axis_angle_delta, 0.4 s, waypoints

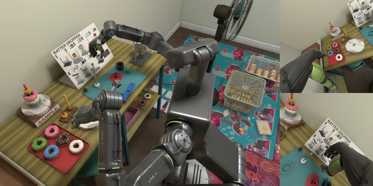R 607 -247 1028, 0 0 -100, 100 -7 0, 34, tips 15 23 124, 21 71 125, 4 71 125, -12 72 122, -27 74 110. L 374 255 1115, 0 0 -100, -100 0 0, 96, tips 15 12 123, 21 -106 124, 4 -106 125, -13 -107 122, -28 -104 102. Base. Camera 51 626 1791, 22 -64 -74, -95 -30 -1

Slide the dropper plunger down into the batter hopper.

right position: 1.7 5.1 -1.3; rotation: -0.04 -0.85 0.53 1.4; gripper: 3.4; thumb: 0.0 0.0 0.0; index: 0.0 0.0 0.0; middle: 0.0 0.0 0.0; ring: 0.0 0.0 0.0; little: 0.0 0.0 0.0
left position: 0.0 0.1 0.0
base: 0.0 0.0 0.0
